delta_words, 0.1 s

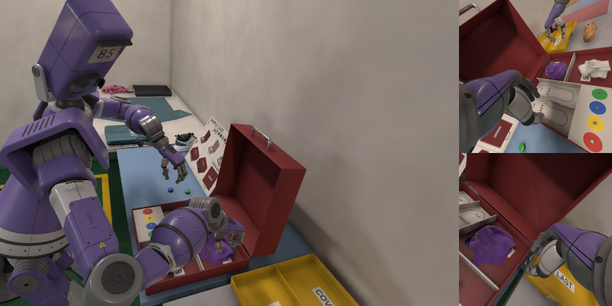R 59 667 687, 0 100 0, 82 0 57, 31, tips 15 24 124, 23 69 125, 6 69 125, -10 40 66. L -166 612 977, 0 100 0, -96 0 29, 34, tips 15 -22 124, 24 -71 125, 7 -72 125, -10 -40 66. Base. Camera 806, 4 44 90, 99 -10 0

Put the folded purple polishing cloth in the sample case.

R left 3 down 2 away 3 ccw 2 close 1t500501500r500500500 L right 0 close 1t500500500i500500500m500500500r500500500 B500500500
